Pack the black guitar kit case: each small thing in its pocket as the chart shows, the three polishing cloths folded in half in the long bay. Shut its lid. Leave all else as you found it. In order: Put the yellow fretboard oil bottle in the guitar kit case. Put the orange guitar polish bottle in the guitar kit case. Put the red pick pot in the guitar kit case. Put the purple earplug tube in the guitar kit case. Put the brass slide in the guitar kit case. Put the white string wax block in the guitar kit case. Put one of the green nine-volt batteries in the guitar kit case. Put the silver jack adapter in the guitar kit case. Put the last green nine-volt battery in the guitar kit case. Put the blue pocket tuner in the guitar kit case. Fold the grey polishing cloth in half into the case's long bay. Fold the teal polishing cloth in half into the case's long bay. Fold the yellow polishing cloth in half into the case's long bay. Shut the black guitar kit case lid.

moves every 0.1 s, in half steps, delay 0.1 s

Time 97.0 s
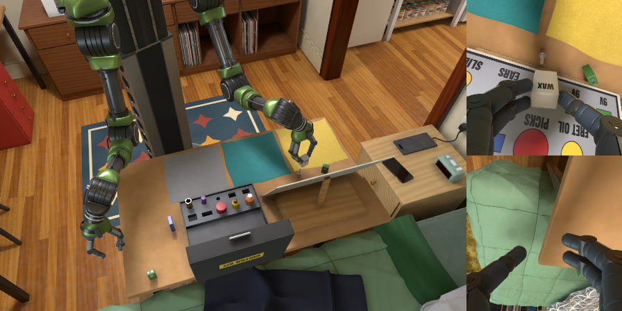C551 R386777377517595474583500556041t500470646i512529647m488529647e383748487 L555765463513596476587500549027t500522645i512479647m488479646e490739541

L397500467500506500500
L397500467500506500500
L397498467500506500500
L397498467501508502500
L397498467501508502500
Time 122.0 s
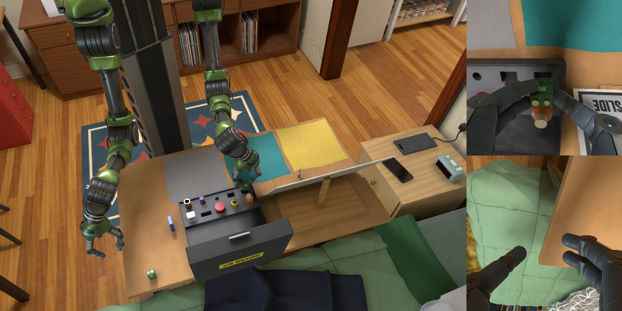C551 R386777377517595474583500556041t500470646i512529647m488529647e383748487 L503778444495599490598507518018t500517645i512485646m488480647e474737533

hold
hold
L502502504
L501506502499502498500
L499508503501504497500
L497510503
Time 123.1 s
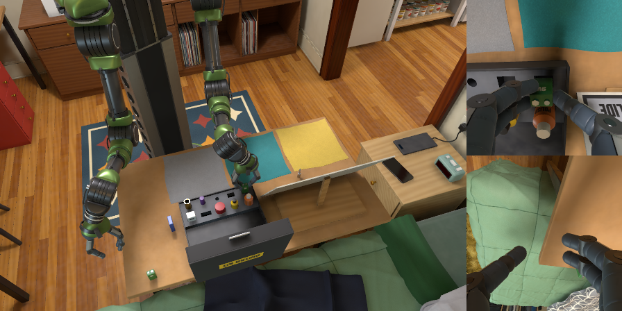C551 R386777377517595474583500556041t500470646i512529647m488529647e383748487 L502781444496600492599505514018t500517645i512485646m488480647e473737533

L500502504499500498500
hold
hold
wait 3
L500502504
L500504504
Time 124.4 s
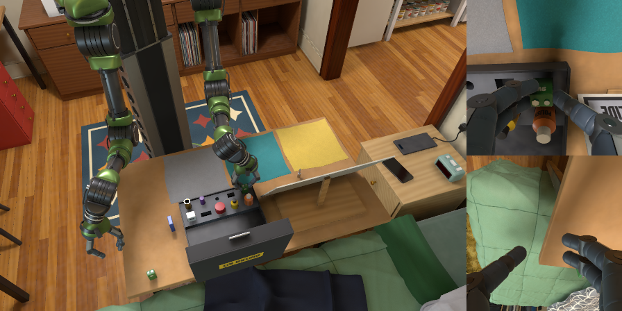C551 R386777377517595474583500556041t500470646i512529647m488529647e383748487 L502782444496600492599505514018t500517645i512485646m488480647e473737533

L500504504
L500508504
L500512504
L500512504
L502512504
L502512504
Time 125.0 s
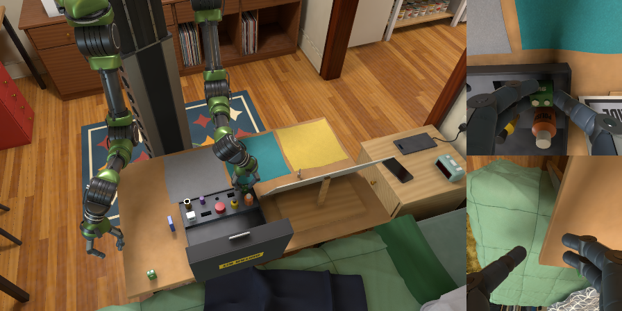C551 R386777377517595474583500556041t500470646i512529647m488529647e383748487 L502784444496600492599505514018t500517645i512485646m488480647e473737534

L500510504
L499506503
L499504503
hold
hold
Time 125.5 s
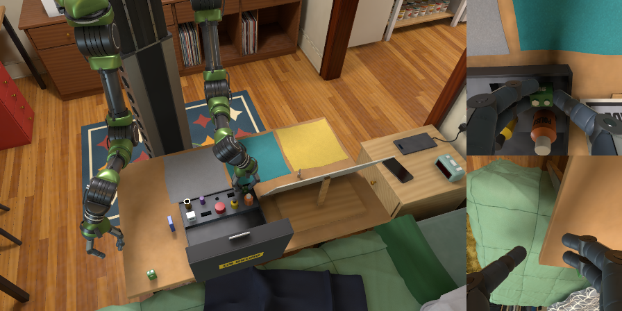C551 R386777377517595474583500556041t500470646i512529647m488529647e383748487 L502786444496600492599505514018t500517645i512485646m488480647e473738534

hold
Lt500498499m500505498
Lt500500499m500501500
Lt500502500i500498500m500498500
Lt500503500i500497500m500497500
Lt500504500i500495500m500496500
Lt500505500i500493500m500496500
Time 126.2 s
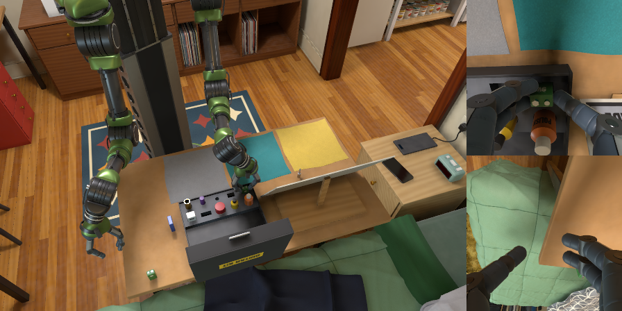C551 R386777377517595474583500556041t500470646i512529647m488529647e383748487 L502786444496600492599505514021t500519645i512484646m488478647e473738534

Lm500499500
Lm500501500
L500500504
hold
hold
L500486504
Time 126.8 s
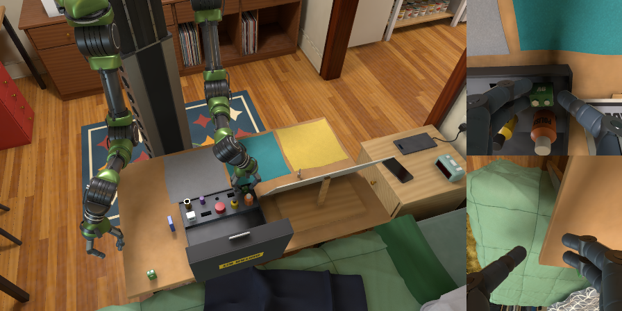C551 R386777377517595474583500556041t500470646i512529647m488529647e383748487 L502786444496600492599505514030t500524645i512477646m488476647e473738534

L500470506
L504450509
L512442514
L535448522502500499500
L559462532504500498500m500501499
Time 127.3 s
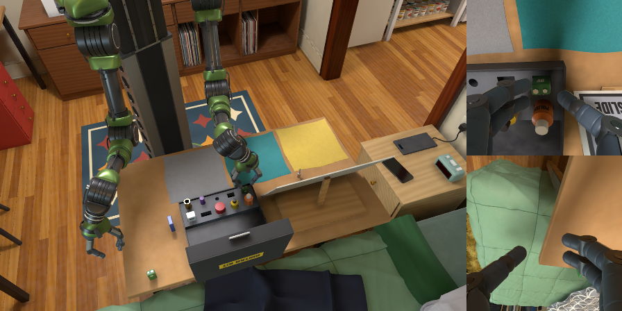C551 R386777377517595474583500556041t500470646i512529647m488529647e383748487 L504777446497600492599505514030t500524645i512477646m488477647e474737534

L576478538m500501500
L581488540503500497500
L581492540503500497500
L581492540503498497500
L582492542503498497500
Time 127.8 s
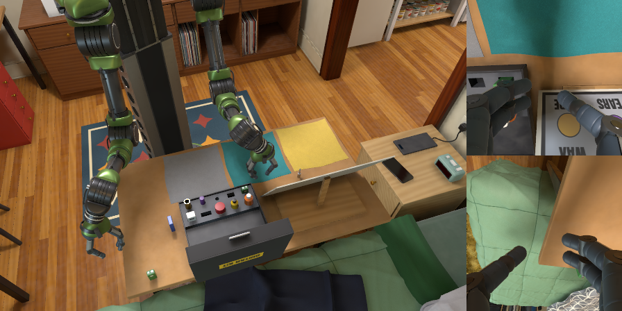C551 R386777377517595474583500556041t500470646i512529647m488529647e383748487 L522773453498600494599503515030t500524645i512477646m488477647e480738537

L584494541503498497500
L585496538503500497500
L586500536503502497500
L586504529504504498500t500497499i500502499m500503499
L586506525504506498500t500499501i500501501m500501500
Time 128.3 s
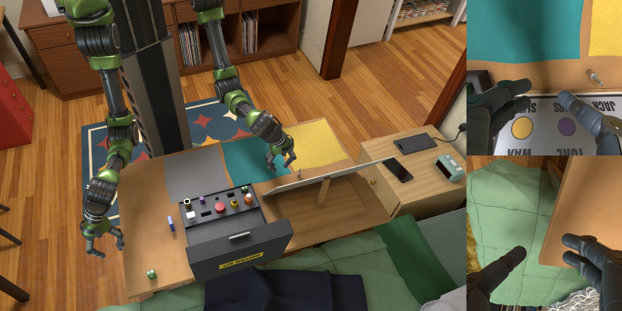C551 R386777377517595474583500556041t500470646i512529647m488529647e383748487 L540772461500600497599501514029t500524645i512477646m488478647e487738539

L586510520504508500500t500498500i500501500m500503499
L585512521504508500500t500495499i500504499m500504499
L572522518504508498500t500500501i500501500m500499500
L556528514t500501501i500500501
L532534510i500498501
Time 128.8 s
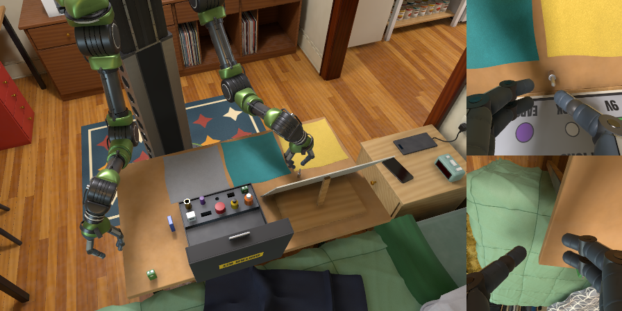C551 R386777377517595474583500556041t500470646i512529647m488529647e383748487 L557776464500600500600500509025t500522646i512479646m488480646e494735538

L514530507t500501500
L502520506
L497510503500500500500
hold
L499500503
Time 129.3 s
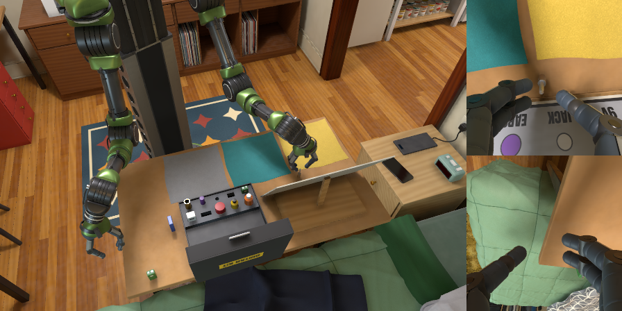C551 R386777377517595474583500556041t500470646i512529647m488529647e383748487 L559780464500600500600500509027t500523646i512478647m488478646e495735538

hold
Lt500499500i500501500
L499504503m500501500
L499510503m500499500
L499518503t500496499i500503499m500502500
L499522503t500498500i500502500m500503500
L500528504t500497499i500502499m500502500
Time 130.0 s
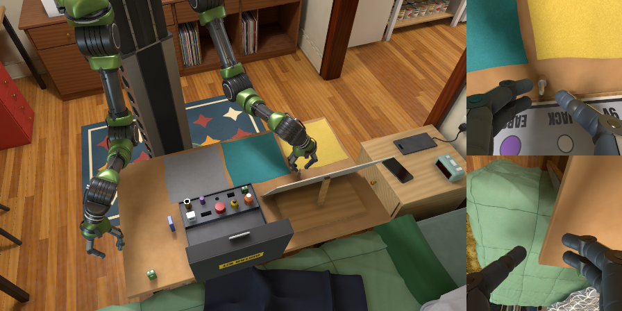C551 R386777377517595474583500556041t500470646i512529647m488529647e383748487 L559782464500600500600500509024t500520645i512480646m488479646e495735538

L500528504t500499500i500502500m500502500
L500530504t500498500
L499530503t500495498i500503499m500503499
L499528503t500499500i500500501m500501500
L499524503t500497499i500502499m500503499
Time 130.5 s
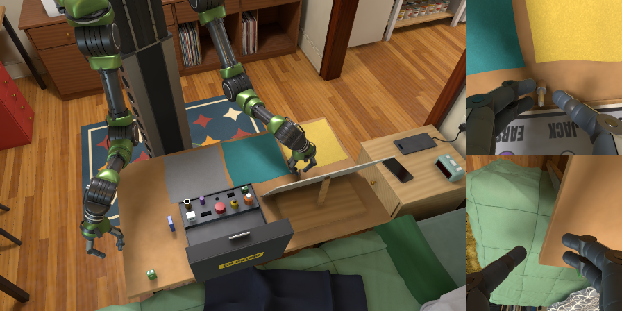C551 R386777377517595474583500556041t500470646i512529647m488529647e383748487 L559787464500600500600500509018t500517645i512482646m488481646e494736538

L499518503t500502501i500499501m500499501
L500512504t500498500i500502500m500502500
Lt500495498i500504499m500504499
Lt500500501i500501500m500501500
Lt500503501
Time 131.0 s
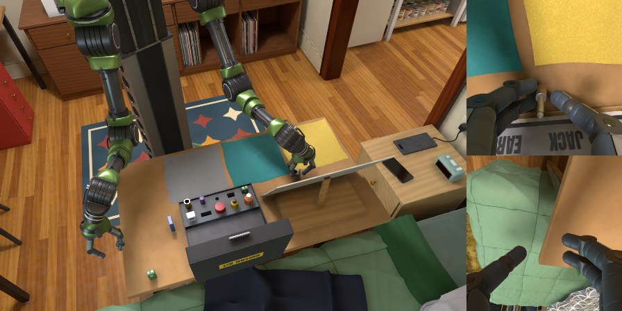C551 R386777377517595474583500556041t500470646i512529647m488529647e383748487 L559791464500600500600500509012t500514644i512485646m488485646e494736539

L499500503
Lm500499501
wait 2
L499500503t500496500i500503500m500504500
Li500504500m500505500
Lt500496500i500504500m500505500
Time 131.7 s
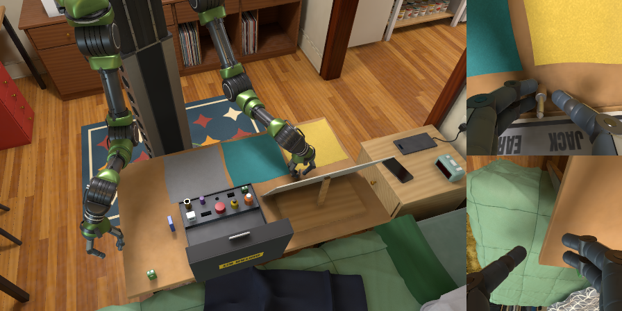C551 R386777377517595474583500556041t500470646i512529647m488529647e383748487 L559791464500600500600500509014t500516645i512485646m488485647e494736538

Lt500496500i500504500m500505500
Lt500496500i500504500m500505500
Lt500496500i500504500m500506500
Lt500501500i500505500m500506500
Lt500498499i500501499m500502499
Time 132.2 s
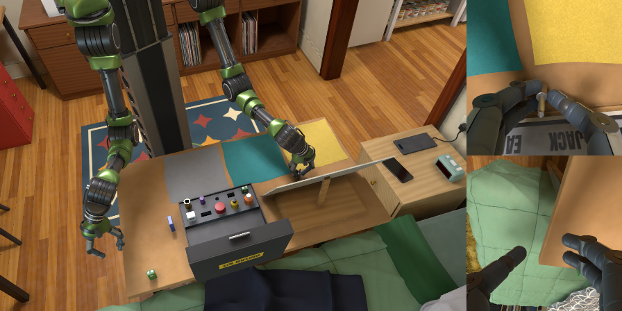C551 R386777377517595474583500556041t500470646i512529647m488529647e383748487 L559791464500600500600500509004t500511646i512490647m488491647e494736538

Lt500495498i500502499m500502498
hold
Li500503499m500503499
hold
Lm500503499
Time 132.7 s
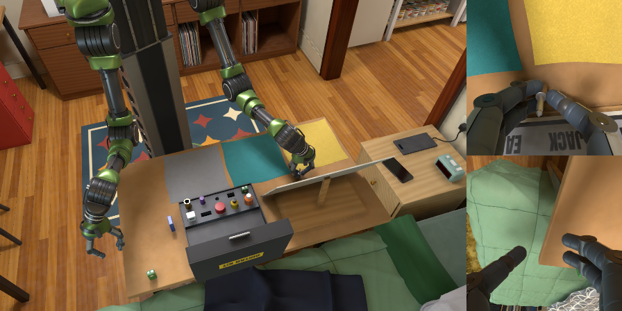C551 R386777377517595474583500556041t500470646i512529647m488529647e383748487 L559791464500600500600500509002t500510645i512490647m488492646e494736538

hold
hold
hold
L499498503
L499494503
L499492503
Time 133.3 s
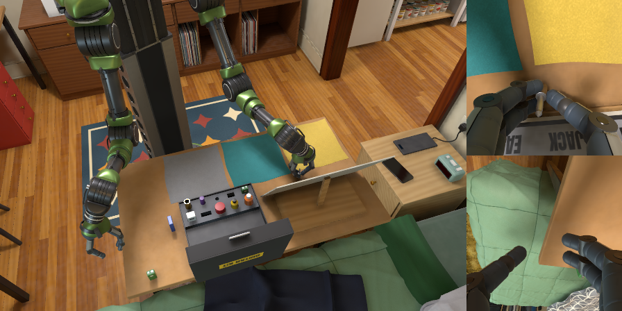C551 R386777377517595474583500556041t500470646i512529647m488529647e383748487 L559791464500600500600500509002t500510645i512490647m488492647e494736538

L500492504
L500492504
hold
L500496504
hold
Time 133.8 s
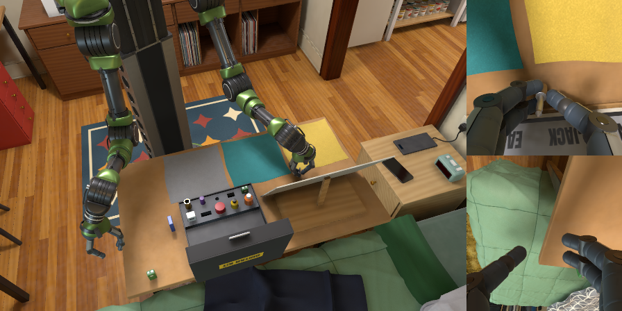C551 R386777377517595474583500556041t500470646i512529647m488529647e383748487 L559789464500600500600500509002t500510645i512490647m488492647e494736538

hold
hold
L498488505
L498476505
L497458508
L497446508
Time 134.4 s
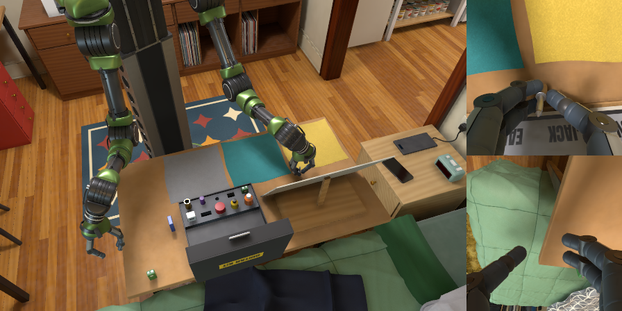C551 R386777377517595474583500556041t500470646i512529647m488529647e383748487 L559787464500600500600500509002t500510645i512490647m488492647e494736539

L490438508
L483436505
L462452498
L445470493
L430488488498498501500i500505498m500502499
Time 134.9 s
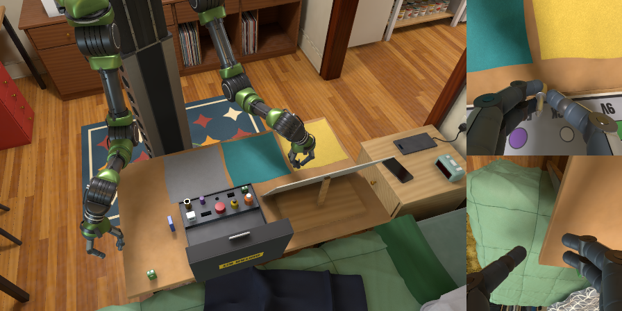C551 R386777377517595474583500556041t500470646i512529647m488529647e383748487 L556775465500600500600500509002t500510645i512490647m488492647e493736538

L425496486
L425500486
L427500485
L427500485
L427500485500498500500
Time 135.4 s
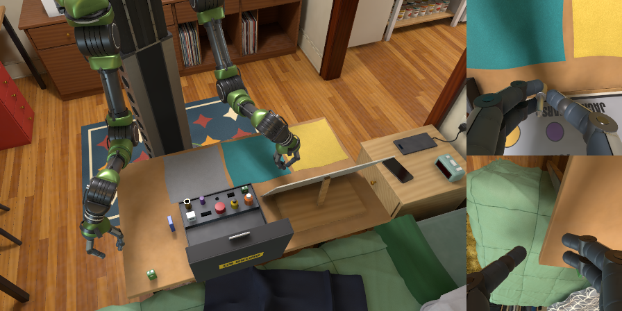C551 R386777377517595474583500556041t500470646i512529647m488529647e383748487 L539773461500600499600500510002t500510645i512490646m488492646e486738539

L426502488
L427502487
L427500487
L427500485501498502500
L427500485
